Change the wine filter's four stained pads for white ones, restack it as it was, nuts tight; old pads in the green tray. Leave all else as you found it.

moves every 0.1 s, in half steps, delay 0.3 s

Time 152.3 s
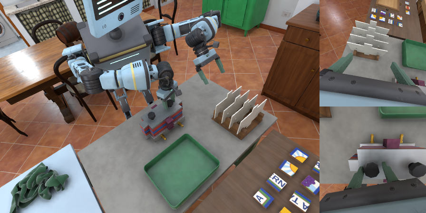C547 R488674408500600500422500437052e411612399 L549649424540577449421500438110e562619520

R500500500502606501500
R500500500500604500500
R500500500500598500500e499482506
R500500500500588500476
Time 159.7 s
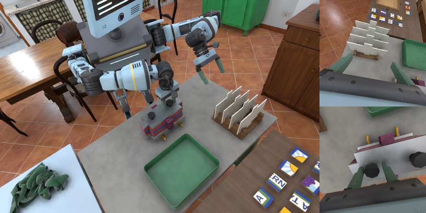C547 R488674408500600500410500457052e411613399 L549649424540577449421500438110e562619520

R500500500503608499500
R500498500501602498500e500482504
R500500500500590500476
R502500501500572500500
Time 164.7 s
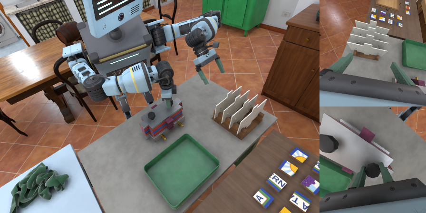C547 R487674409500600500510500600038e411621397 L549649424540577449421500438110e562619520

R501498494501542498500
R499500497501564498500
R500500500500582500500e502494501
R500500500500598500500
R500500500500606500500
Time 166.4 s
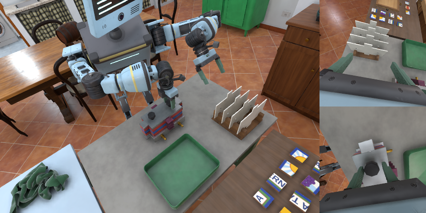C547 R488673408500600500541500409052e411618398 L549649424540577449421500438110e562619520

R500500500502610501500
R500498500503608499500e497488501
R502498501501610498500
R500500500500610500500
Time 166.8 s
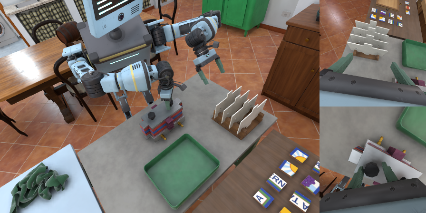C547 R488674409500600500460500408052e411616398 L549649424540577449421500438110e562619520

R500502500500608500500e502488504
R500500500500608500500
R500500500500610500500e501484506
R500502500502608501500
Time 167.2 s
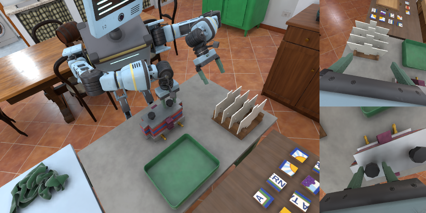C547 R488674409500600500406500467052e411613399 L549649424540577449421500438110e562619520

R500498500500600500500e501484506
R500498500500592500476
R500498500500574500500
R500500500501548498500
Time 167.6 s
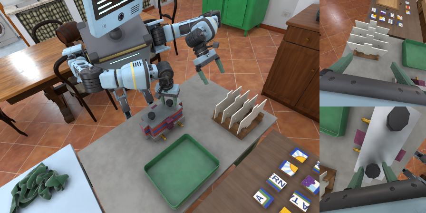C547 R488674409500600500411500546052e411610400 L549649424540577449421500438110e562619520

R501502498501508498500
R501500498500470500500e500500500
R501500498498438499500
R501500498498416499500
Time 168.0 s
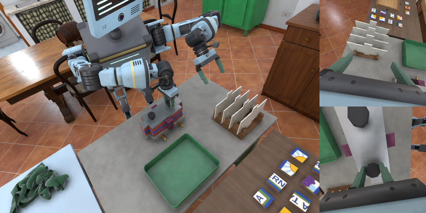C547 R487673409500600500441500581038e411609400 L549649424540576449421500438110e562619520

R501500498498402499500e500514496
R500500500498394499500
R500500500498390499500e498510496
R498500499500390500500
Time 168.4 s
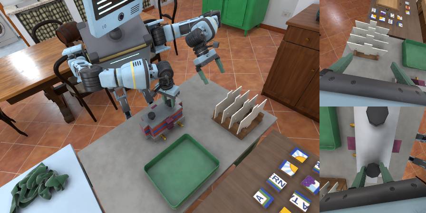C547 R488673409500600500409500542038e411611399 L549649424540577449421500438110e562619520

R498498499500390500500e498508496
R496498500500392500500
R496498500500392500500
R496498500500390500500e498510496
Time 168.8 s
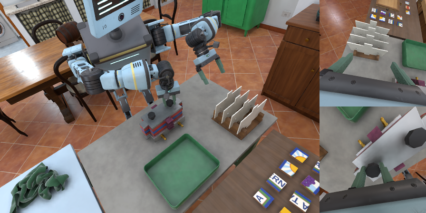C547 R488673409500600500407500462038e411614399 L549649424540577449421500438110e562619520

R494498499500390500500
R495498497500390500500e493506496
R493498496500390500500
R493496496500390500500
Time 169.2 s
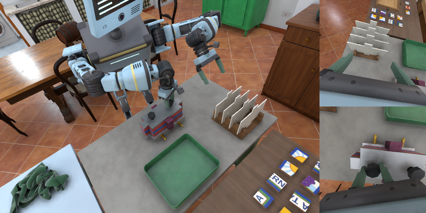C547 R489673409500600500465500406038e411616398 L549649424540577449421500438110e562619520

R494496494500392500500e495504497
R493496493497390501500e497498498
R494496491497392501500e497500498
R494496491497392501500e495504497
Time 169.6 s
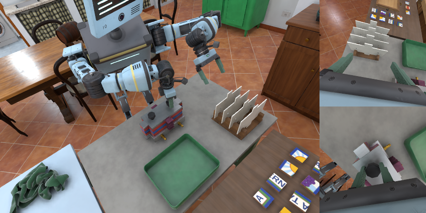C547 R489673409500600501546500411038e411618398 L549649424540577449421500438110e562619520

R495496490497392501500e497506498
R496496491498390499500e497502498
R496496491497390498500e495500497
R497496489497392498500e495500497
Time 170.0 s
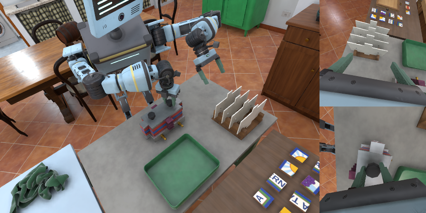C547 R488673410500600501596500473038e411620398 L549649424540576449421500438110e562619520

R499494490497392498500e495504497
R499494490498392496500e498504496
R499494490499398497500e495500497
R501494491499410497500e497500498
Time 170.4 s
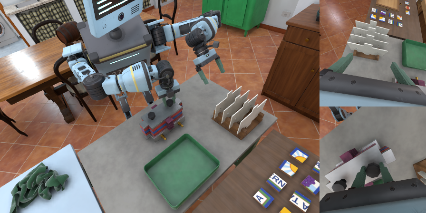C547 R488673410499600501585500553038e411621398 L549649424540577449421500438110e562619520

R501494491499428497500e495502497
R503494492499448497500e497500498
R501494494499472497500
hold
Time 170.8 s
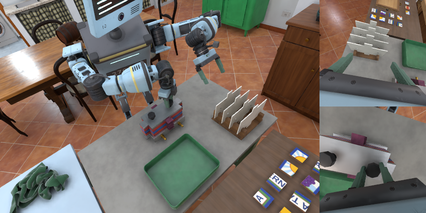C547 R487673409499600501529500596038e411621398 L549649424540576449421500438110e562619520

R501494494
hold
R500500500500500500500
hold
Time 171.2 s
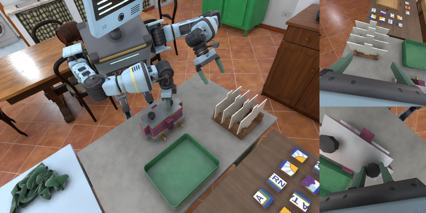C547 R487673409499600500510500599038e411622397 L549649424540576449421500438110e562619519

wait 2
R500498496499520497514
R501494494499542497500
R502496497500566500500
R502498501502584501500e499494502
R500500500500596500500
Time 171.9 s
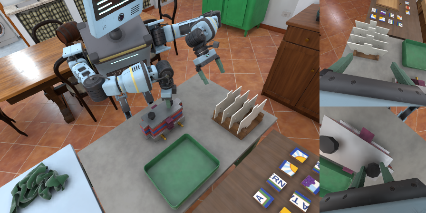C547 R487673409500600500521500598052e411621397 L549649424540577449421500438110e562619519

R500500500500604500500
R500502500502608501500e497494501
R500502500502608501500
R500500500500610500500
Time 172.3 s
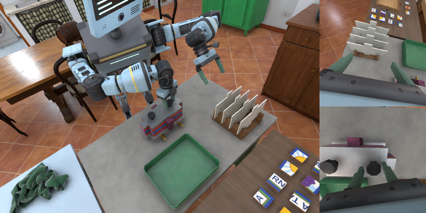C547 R488672408500600500576500565052e411621397 L549649424540577449421500438110e562619520

R500500500500608500500e502492501
R500500500500608500500
R500500500500608500500
R500502500500610500500e499488502
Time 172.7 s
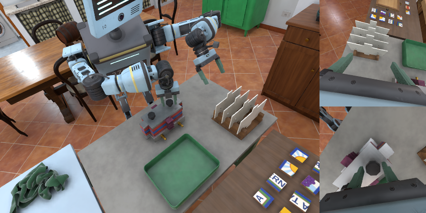C547 R488673409500600500599500489052e411619397 L549649424540577449421500438110e562619520

R500502500502608501500
R500500500502608501500
R500500500500610500500e499490502
R500500500500608500500
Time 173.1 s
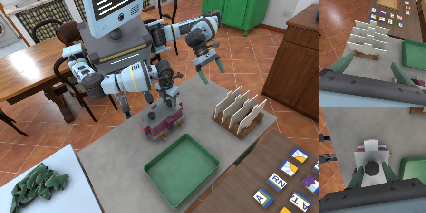C547 R488673408500600500560500420052e411617398 L549649424540576449421500438110e562619519

R500500500500608500500
R499502502500608500500e497492501
R500500500501610498500
R500500500501608498500e502488501
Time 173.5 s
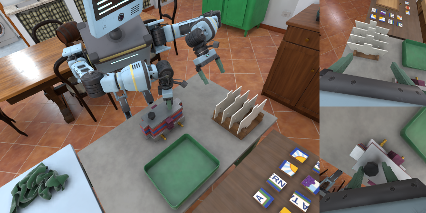C547 R488673408500600500482500402052e411616398 L549649424540577449421500438110e562619520

R500500500502606501500
R500500500502600501500
R500502500500590500476e502490504
R500502500500572500500
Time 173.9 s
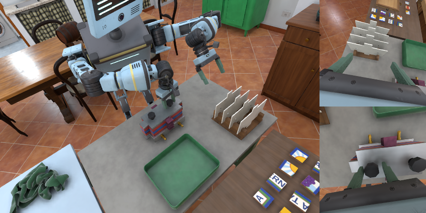C547 R488673408500600500416500446052e411614399 L549649424540577449421500438110e562619519

R501500503500550500500
R498498499500508500500
R498498499500468500500
R498498499500438500500e497502498
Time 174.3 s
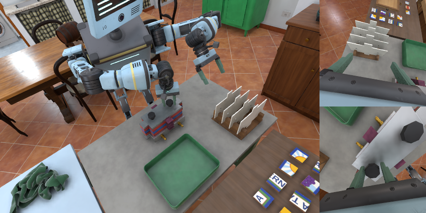C547 R488673409500600500400500504039e411612399 L549649424540576449421500438110e562620519

R498498499500418500500
R498498499500402500500
R497498498500394500500e499506497
R497496498498390499500
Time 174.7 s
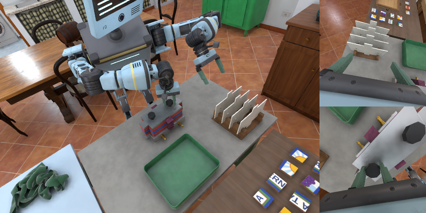C547 R488673409500600500403500476038e411613399 L549649424540576449421500438110e562619520

R495496497498388499500
R495496497500390500500
R495496497499390502500e498504499
R493496496497390501500
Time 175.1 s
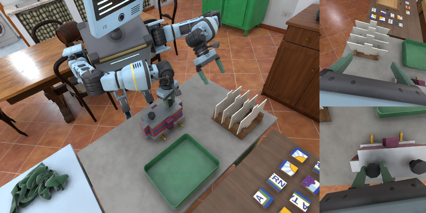C547 R488673409501600500448501415038e411616398 L549649424540577449421500438110e562619520

R493496496497388501500
R494496494497390501500e497504498
R493494493497390501500e498498499
R494494491497390501500e498498499
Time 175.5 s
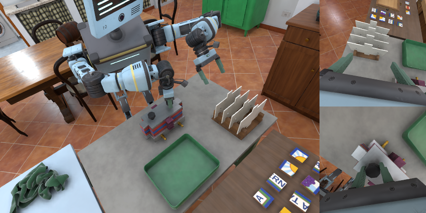C547 R488673409501600501528501404038e411618398 L549649424540577449421500438110e562619520

R494494491497390501500
R496494491497390498500
R496494491497390498500e495502497
R496494491497390498500e497496498
